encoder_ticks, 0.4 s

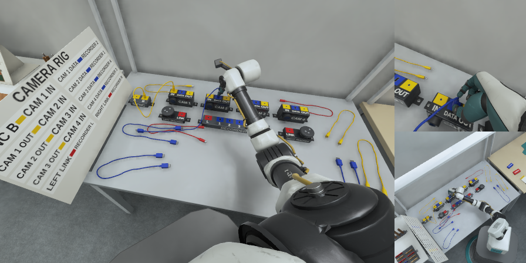R joints 29 32 87 23 -72 43, 590 -452 878, 21 26 -94, 78 -63 0, 8, tips 15 30 124, 16 63 125, 6 44 72, -10 40 64, -21 39 58. Torso joints 311. Base. Head -29 50. Camera 90 -42 1402, 52 -31 -80, -48 -88 3
2373,2417,3036,2307,1233,2539,8,15,30,124,16,63,125,6,44,72,-10,40,64,-21,39,58,311,0,0,2048,1723,2613

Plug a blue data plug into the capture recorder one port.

2383,2423,3049,2316,1212,2537,17,15,24,124,15,70,125,6,44,73,-10,40,66,-21,39,59,311,0,0,2048,1722,2613
